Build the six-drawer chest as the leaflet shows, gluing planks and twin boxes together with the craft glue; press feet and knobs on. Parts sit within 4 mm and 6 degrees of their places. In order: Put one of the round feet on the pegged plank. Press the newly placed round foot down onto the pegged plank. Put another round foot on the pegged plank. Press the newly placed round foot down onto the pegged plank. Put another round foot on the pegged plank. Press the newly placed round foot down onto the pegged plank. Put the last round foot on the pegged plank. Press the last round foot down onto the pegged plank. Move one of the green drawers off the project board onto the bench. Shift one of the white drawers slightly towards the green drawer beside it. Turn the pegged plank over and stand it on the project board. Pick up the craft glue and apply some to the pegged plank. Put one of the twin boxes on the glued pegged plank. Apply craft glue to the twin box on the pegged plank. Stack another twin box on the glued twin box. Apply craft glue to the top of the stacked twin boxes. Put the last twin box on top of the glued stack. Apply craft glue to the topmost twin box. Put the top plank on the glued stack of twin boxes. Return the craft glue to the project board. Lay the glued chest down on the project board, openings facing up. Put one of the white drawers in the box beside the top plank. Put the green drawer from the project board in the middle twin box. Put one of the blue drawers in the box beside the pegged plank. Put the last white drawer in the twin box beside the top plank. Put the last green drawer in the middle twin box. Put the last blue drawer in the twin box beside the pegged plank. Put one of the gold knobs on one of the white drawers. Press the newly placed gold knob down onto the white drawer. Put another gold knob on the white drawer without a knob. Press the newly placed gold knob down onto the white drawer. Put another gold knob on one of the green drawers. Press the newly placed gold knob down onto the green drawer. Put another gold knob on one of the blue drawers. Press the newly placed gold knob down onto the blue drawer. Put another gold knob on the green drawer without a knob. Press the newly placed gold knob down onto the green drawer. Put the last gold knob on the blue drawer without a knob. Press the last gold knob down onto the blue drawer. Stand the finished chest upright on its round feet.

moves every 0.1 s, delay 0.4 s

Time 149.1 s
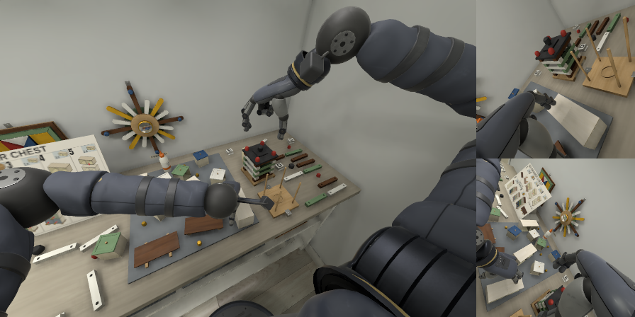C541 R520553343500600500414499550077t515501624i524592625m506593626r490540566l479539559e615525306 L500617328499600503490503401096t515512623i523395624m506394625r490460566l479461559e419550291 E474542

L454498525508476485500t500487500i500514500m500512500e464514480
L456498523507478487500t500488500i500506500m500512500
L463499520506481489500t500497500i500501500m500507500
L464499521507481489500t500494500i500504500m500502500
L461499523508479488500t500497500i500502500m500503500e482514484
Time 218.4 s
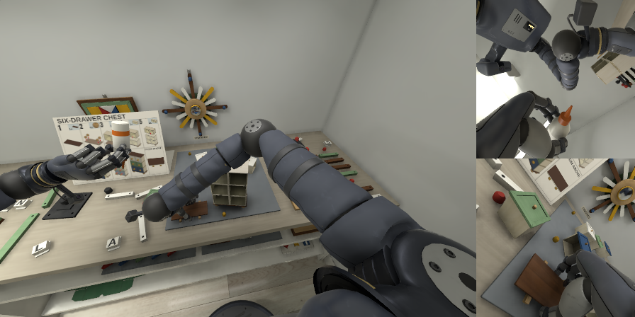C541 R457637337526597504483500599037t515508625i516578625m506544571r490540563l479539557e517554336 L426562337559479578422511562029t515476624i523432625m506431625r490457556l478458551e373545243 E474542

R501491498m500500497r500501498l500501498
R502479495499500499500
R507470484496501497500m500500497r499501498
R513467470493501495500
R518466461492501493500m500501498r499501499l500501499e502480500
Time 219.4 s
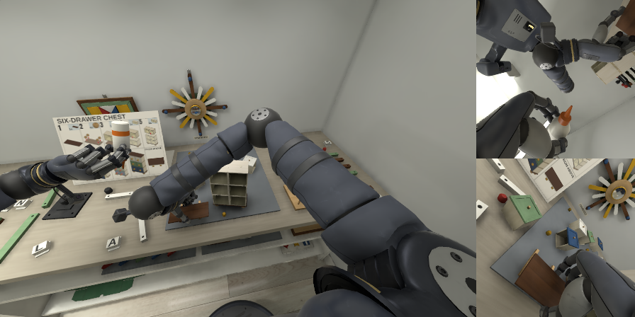C541 R462622325532595496485509598037t515509624i515578625m507544563r490541557l479540552e519547337 L426563337559479578422511562029t515476624i523432625m506431625r490457556l478458551e373545243 E474542

R528466491495503494500e519467498
R527469498497503496500e523472499
R525470506498503497500e526467496
R525471514500504499500e530460491
R524472522503504501500e535466492
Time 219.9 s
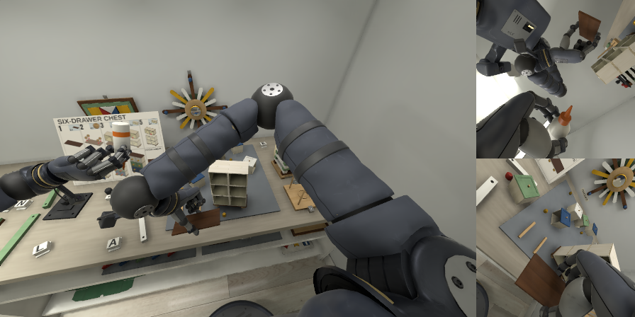C541 R475605310543588482489525596038t515509624i515578625m506545563r490543556l478542550e523532335 L426563337559479578422511562029t515476624i523432625m506431625r490457556l478458551e373545243 E474542

R522473528506504502500e537474493
R519477532507505504500e534476490
R514482534508505505500e530482492
R509486540510504506500e526493497
R506488548512505508500e525500500
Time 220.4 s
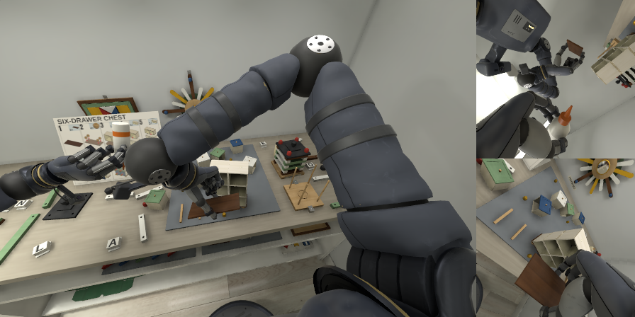C541 R489589315544587478496526596038t515509624i515578625m506545563r490543556l478542550e538514333 L426563337559479578422511562029t515476624i523432625m506431625r490457556l478458551e373545243 E474542

R504493546511505508500e520503501
R502499538510504506500
R500509524507503504500
R499517510
R499515502501500501500
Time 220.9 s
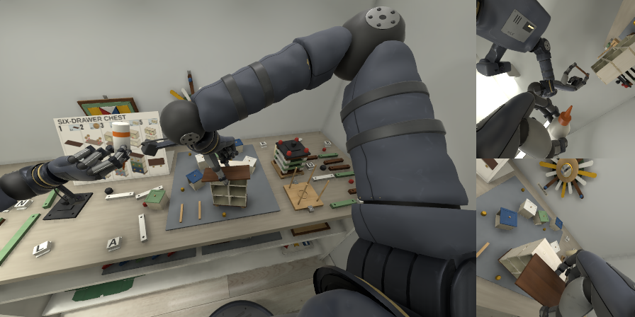C541 R495580333535593488503512599038t515509624i515578625m506545563r490543556l478542550e555507330 L426563337559479578422511562029t515476624i523432625m506431625r490457556l478458551e373545243 E474542

R500507500
hold
hold
R501503501501500500500
R501506502
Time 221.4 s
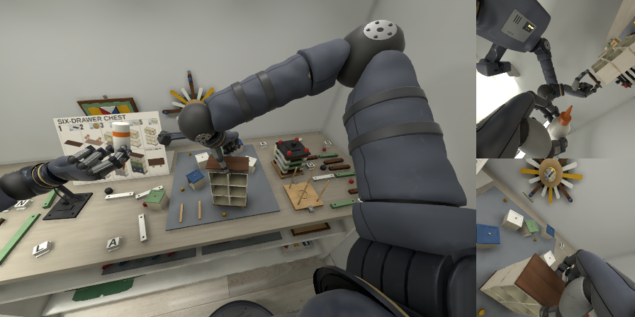C541 R496584347526596497508501600038t515509624i515578625m506545563r490543556l478542550e557511332 L426563337559479578422511562029t515476624i523432625m506431625r490457556l478458551e373545243 E474542

R501507501501501500500
R501506500
R500504500500500500500
Rt500514499i501486498
Rt500505500i500495500
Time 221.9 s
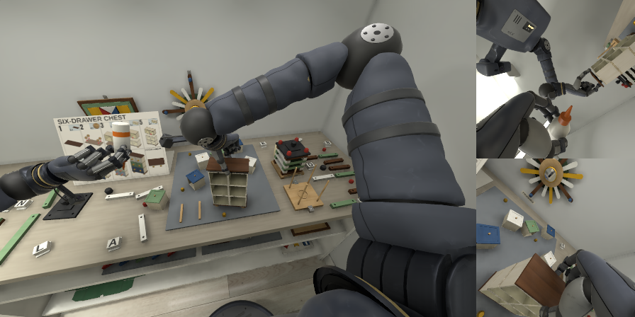C541 R496586348526597499507499600038t515509624i515578625m506545563r490543556l478542550e557512332 L426563337559479578422511562029t515476624i523432625m506431625r490457556l478458551e373545243 E474542

Rt500499500i500501500
Rt500498500i500502500
Rt500497500i500503500
Rt500496500i500504500
Rt500491500i500512500m500499505r500498504l500498504
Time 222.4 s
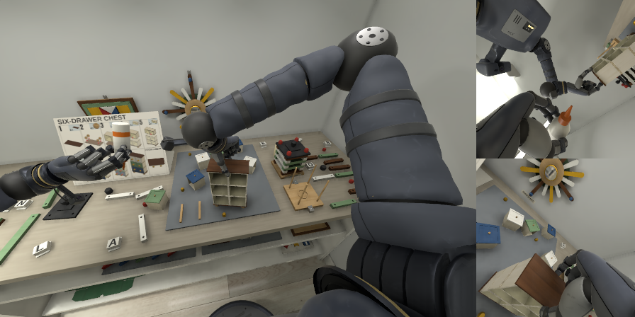C541 R496588348526597499508499600038t515508624i514578625m506545563r490543556l478542550e557512333 L426563337559479578422511562029t515476624i523432625m506431625r490457556l478458551e373545243 E474542

Rt501495500m500499506r500499503l500499503
Rt501499500i501507500m500501507r500498507l501498506
Rm500500506r500499504l501499502
Rm500500505r500500504l500500502
Rr500500502l500500502
Rm500500502r500500502
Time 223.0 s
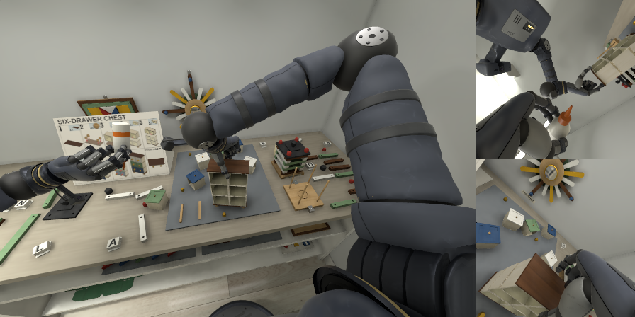C541 R496588348526597499508499600053t515499624i514591626m506544567r490542559l478540553e557512333 L426563337559479578422511562029t515476624i523432625m506431625r490457556l478458551e373545243 E474542

Rr500500502
Rr500500502l501500502
R500498499r500499501
R499490499r500499501
R498480500
R499471499500497501500e510487491
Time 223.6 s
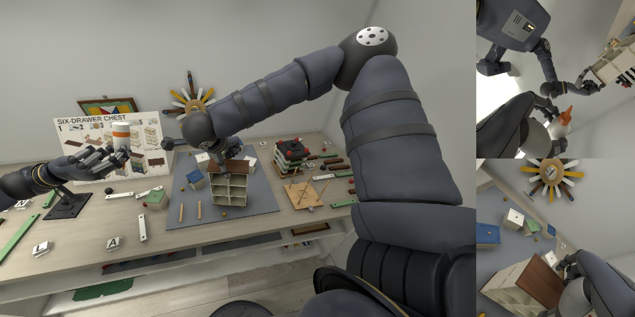C541 R496588348526597499508499600052t515501624i515592626m506544574r490541565l478539558e557512333 L426563337559479578422511562029t515476624i523432625m506431625r490457556l478458551e373545243 E474542

R503467498499492502500e521486489
R514467497498482504500
R524469495496472506500
R530472495496467507500
R531474495496466508500
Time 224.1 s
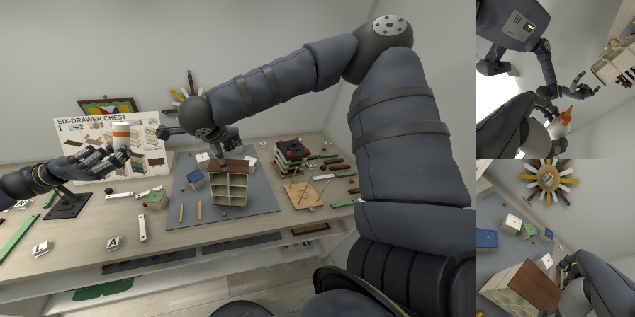C541 R496578348525597499505499600052t515501624i515592626m506544574r490540566l479540559e559509331 L426563337559479578422511562029t515476624i523432625m506431625r490457556l478458551e373545243 E474542

R530476494496465507500
R528476495496465507500
R526477496496467506500e544533477
R525479496496471506500
R518485497497478504500
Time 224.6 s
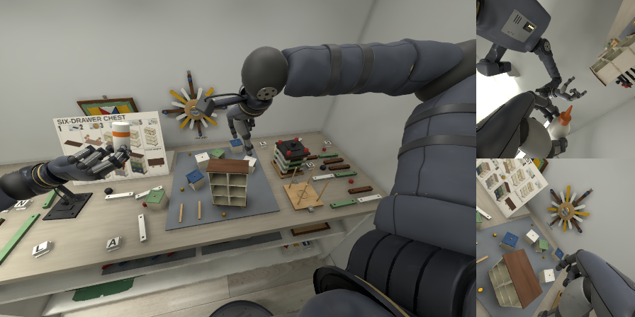C541 R508563345512599503452503588052t515501624i515592626m506544574r490540566l479540559e591515323 L426563337559479578422511562029t515476624i523432625m506431625r490457556l478458551e372545243 E474542

R511491499498486502500
R504496500
hold
R500500499500500500500
hold
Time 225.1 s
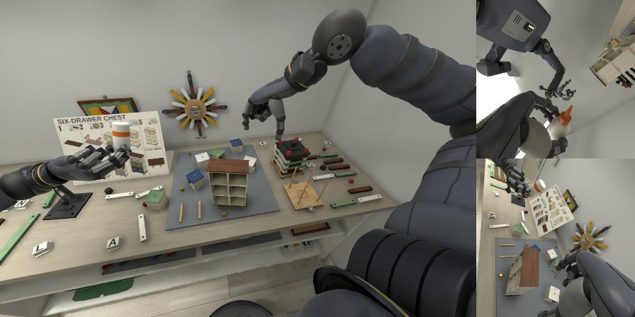C541 R520552343500600501415500553052t515501624i515592626m506544574r490540566l479540559e613532312 L426563337559479578422511562029t515476624i523432625m506431625r490457556l478458551e372545243 E474542

B501500499
B506500490
B514500473
R500501502 B523499455
L502501505 B530498443
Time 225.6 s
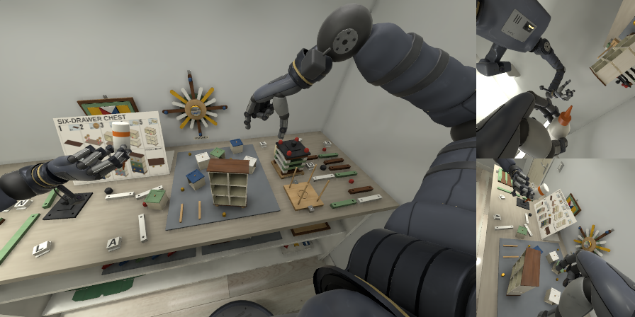C541 R521552343500600500414500550052t515501624i515592626m506544574r490540566l479540559e614533312 L426563337559479578422511562029t515476624i523432625m506431625r490457556l478458551e373545243 E474542

R502502504 B533498439
R502501502 B531498444
B525499455
B516499471
R499498496 B507500488
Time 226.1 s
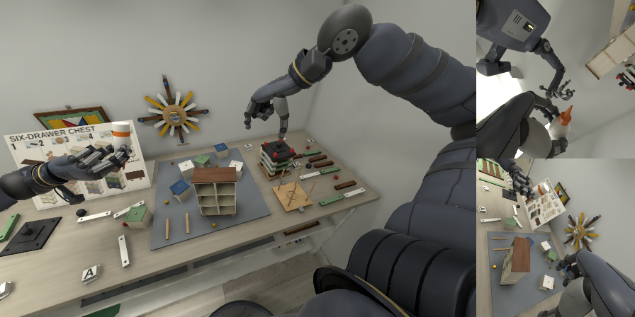C541 R521552343500600500414500550052t515501624i515592626m506544574r490540566l479540559e613533313 L426563338559479578422511562029t515476624i523432625m506431625r490457556l478458551e373545238 E474542

L498499496
hold
hold
hold
L500501502499500499500
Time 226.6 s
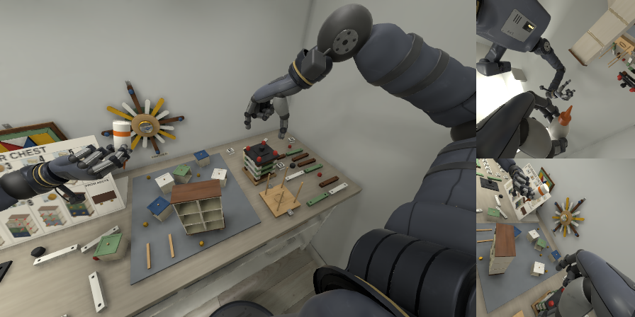C541 R521552343500600500414500550052t515501624i515592626m506544574r490540566l479540559e614533311 L426563338559479578423511562029t515476624i523432625m506431625r490457556l478458551e373545243 E474542

L500503504496499495500
L500507507493497490500
L499512512488495483500
L498516517484494477500
L498518519482493474500
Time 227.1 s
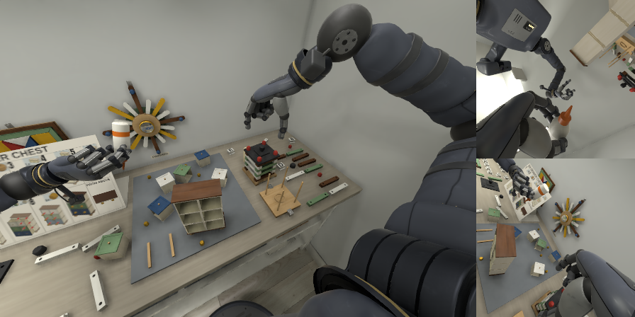C541 R521552343500600500414500550052t515501624i515592626m506544574r490540566l479540559e614533311 L426563338559479578422513562029t515476624i523432625m506431625r490457556l478458551e373545243 E474542

L499518520481493474500
L499518520480493473500
L498518520480492473500
L498518520481492474500
L498517520481493474500
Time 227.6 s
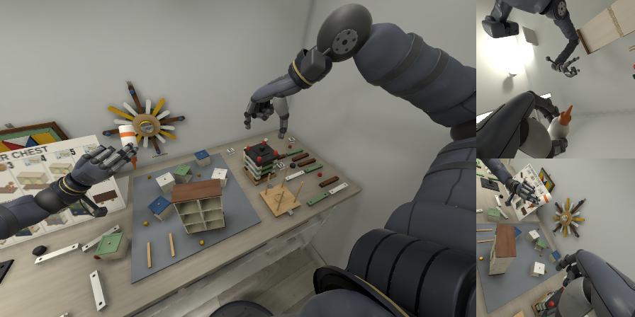C541 R521552343500600500414500550052t515501624i515592626m506544574r490540566l479540559e614533311 L425571347543483589430556545029t515476624i523432625m506431625r490457556l478458551e374554246 E474542

L498517520480493473500
L498517521480492473500
L498517521481492473500e506512506
L497516521481492474500e506509507
L497516521481493474500e507509509
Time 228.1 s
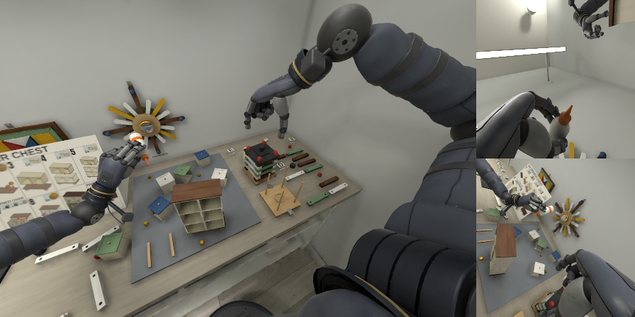C541 R521552343500600500414500550052t515501624i515592626m506544574r490540566l479540559e614533312 L423582358527502596465593508029t515476624i523432625m506431625r490457556l478458551e376566249 E474542

L497516522480493474500e507507509
L497517522480492474500e508505511
L496516522480492474500
L496516522480492474500e509506512
L496516522481492473500
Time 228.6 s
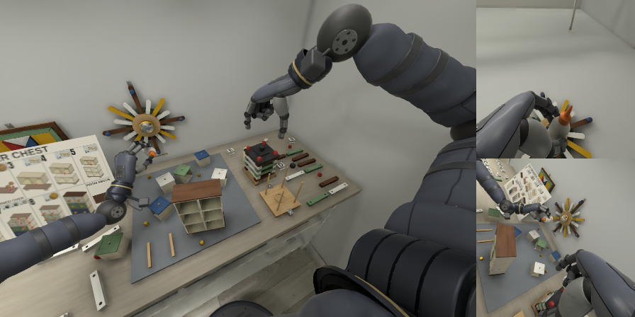C541 R521552343500600500414500550052t515501624i515592626m506544574r490540566l479540559e614533312 L421592370521526594515594470029t515476624i523432625m506431625r490457556l478458551e380573253 E474542

L496517522481493473500
L494516523480493474500
L494517523480492474500e513480524
L495518521481492475500e515478525
L496522517484494479500
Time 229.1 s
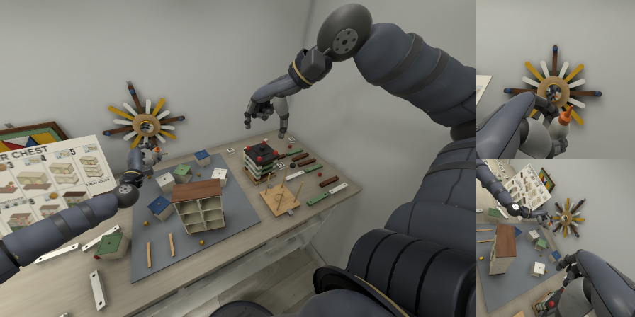C541 R521552343500600500414500550052t515501624i515592626m506544574r490540566l479540559e614533312 L420603382528548583561558446029t515476624i523432625m506431625r490457556l478458551e385576259 E474542

L497524513487496484500
L498524507493497491500
L499519502t503480495i499512497m500508498
L500513499
L500503499
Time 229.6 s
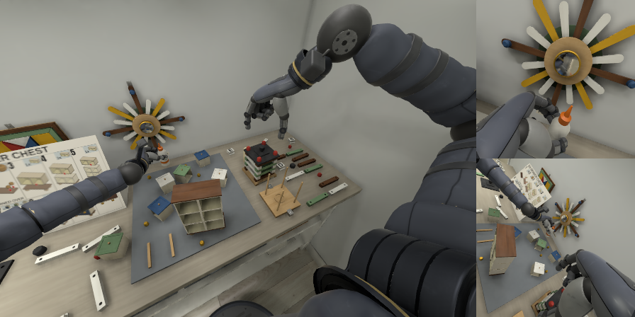C541 R521552343500600500414500550052t515501624i515592626m506544574r490540566l479540559e614533312 L418615392543558569582507443029t515476624i523432625m506431625r490457556l478458551e392569271 E474542

L500500499499500500500
hold
L500499500500500500500
hold
hold
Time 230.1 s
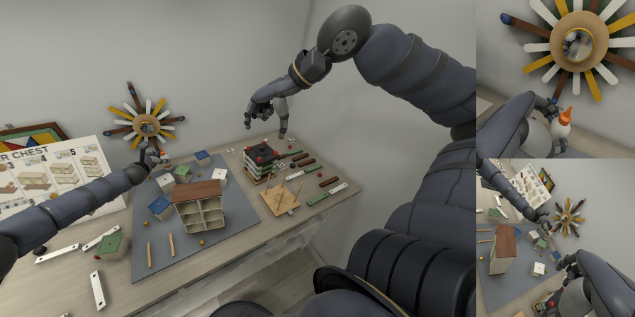C541 R521552343500600500414500550052t515501624i515592626m506544574r490540566l479540559e614533312 L418621393544559568583501445029t515476624i524432625m506431625r490457556l478458551e396572274 E474542

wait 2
L500503500499500500500
L500506500
L500506499
L499506499
hold
Lt502484496i499509498m500506498
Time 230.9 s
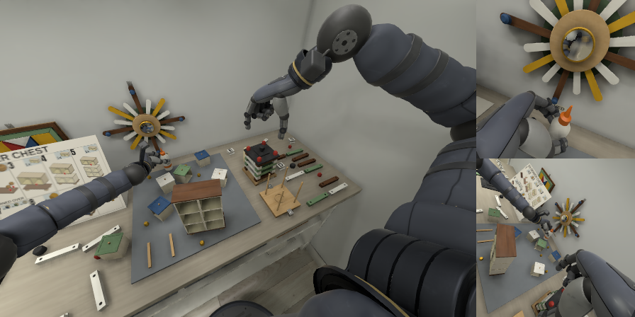C541 R521552343500600500414500550052t515501624i515592626m506544574r490540566l479540559e614533312 L418622393544560567583500445029t515476624i524432625m506431625r490457556l478458551e396571274 E474542

Lt500495499i500503499m500502499
Lt500501500i500499500m500499500
Lt500502500i500498500m500498500
L500500500t500503500i500497500m500497500
Lt500504500i500496500m500496500
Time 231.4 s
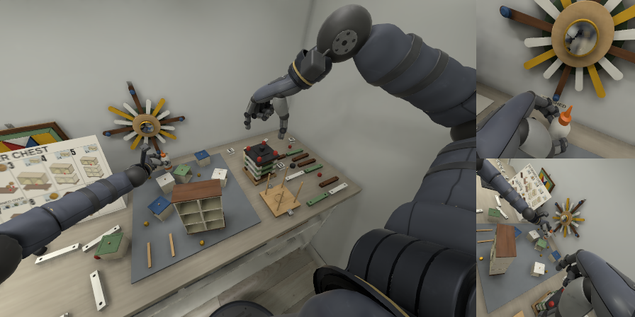C541 R521552343500600500414500550052t515501624i515592626m506544574r490540566l479540559e614533312 L418624393544560567583500445029t515476624i524432625m506431625r490457556l478458551e397573274 E474542

Lt500510500i500490500m500490500r500502503l500502504
Lt500508500r500501503l500501503
Lr500502506l501502506
Lr500500504l501500503
Lr500500504l500500503
Lr500500502l500500502
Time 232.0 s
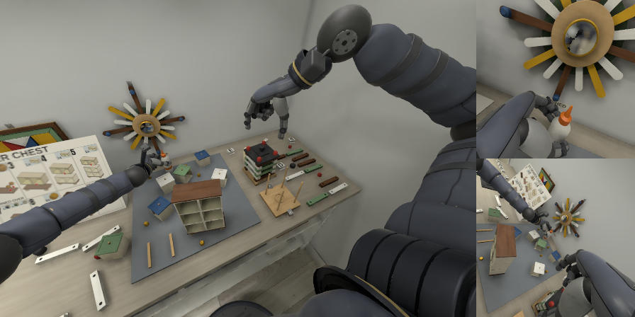C541 R521552343500600500414500550052t515501624i515592626m506544574r490540566l479540559e614533312 L418624393544560567583500445042t515483625i524425625m507425625r490457557l478459552e397573274 E474542

Lr500500502
hold
Lr500500501l501500501
Lr500501501
hold
L499499499r500501501
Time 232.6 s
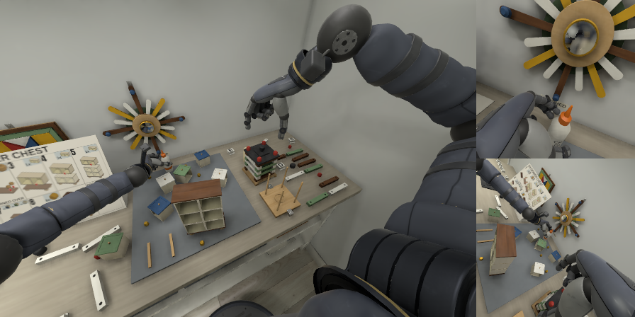C541 R521552343500600500414500550052t515501624i515592626m506544574r490540566l479540559e614533312 L418624393544560567583500445054t515488624i524419625m507419625r490459565l478460558e397573274 E474542

L495491493l500501501e491488496
L491482486e482483488
L490476481500500501500
L493473478501500503500t500496500i500504500m500504500
L501467475505500507500t500488500i500512500m500512500
L511460471508499513500t500488500i500512500m500512500e481491477
L519455467511498517500t500489500i500510500m500510500e486489483
L524452465513498520500t500496500e489489486
